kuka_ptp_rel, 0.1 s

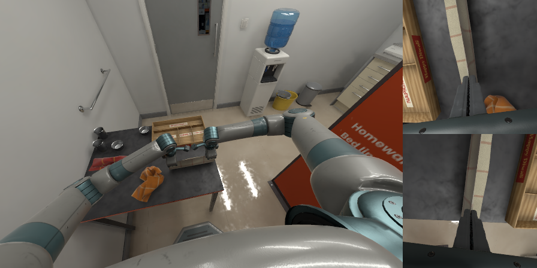R joints 65 34 -100 108 50 -74 -6, 543 -142 906, 19 0 -98, 98 -1 19, 2. L joints 41 21 -68 104 36 -96 -22, 542 61 906, 19 0 -98, -98 0 -19, 2. Torso joints 913. Base. Head -12 50. Camera 132 -17 1634, 62 -13 -77, -21 -98 0

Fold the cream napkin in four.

R: PTP_REL {A1 -0.87, A2 -0.15, A3 -0.56, A4 0.80, A5 -2.49, A6 -0.64, A7 1.61}
R: GRIP(0.0)
L: PTP_REL {A1 -0.98, A2 0.46, A3 -0.79, A4 1.12, A5 -2.25, A6 0.73, A7 0.85}
L: GRIP(0.0)
